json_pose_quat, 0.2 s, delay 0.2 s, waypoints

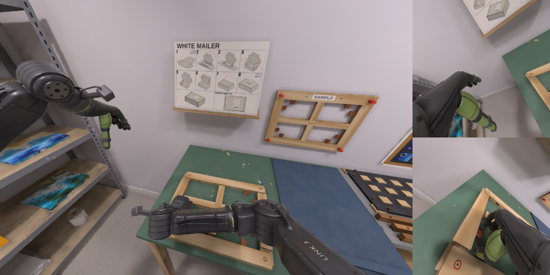R 419 131 5, 9 0 -100, 98 -20 9, 9, tips 18 30 107, 18 63 108, 6 45 63, -10 43 55, -22 42 50. L 502 331 337, 1 0 -100, -100 0 -1, 96, tips 15 12 123, 21 -106 124, 4 -106 125, -13 -107 122, -28 -104 102. Base. Camera 112 7 589, 84 4 -54, 5 -100 0
{"right": {"position": [0.419, 0.131, 0.005], "rotation": [0.031, 0.773, 0.633, 0.033], "gripper": 0.009, "thumb": [0.018, 0.030, 0.107], "index": [0.018, 0.063, 0.108], "middle": [0.006, 0.045, 0.063], "ring": [-0.010, 0.043, 0.055], "little": [-0.022, 0.042, 0.050]}, "left": {"position": [0.502, 0.331, 0.337], "rotation": [0.003, -0.706, 0.708, -0.004], "gripper": 0.096, "thumb": [0.015, 0.012, 0.123], "index": [0.021, -0.106, 0.124], "middle": [0.004, -0.106, 0.125], "ring": [-0.013, -0.107, 0.122], "little": [-0.028, -0.104, 0.102]}, "base": [0.000, 0.000, 0.000]}

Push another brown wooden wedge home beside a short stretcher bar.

{"right": {"gripper": 0.013, "thumb": [0.018, 0.026, 0.107], "index": [0.018, 0.065, 0.108], "ring": [-0.010, 0.044, 0.055]}, "left": {"position": [0.503, 0.331, 0.337], "rotation": [-0.001, -0.708, 0.707, 0.000]}}
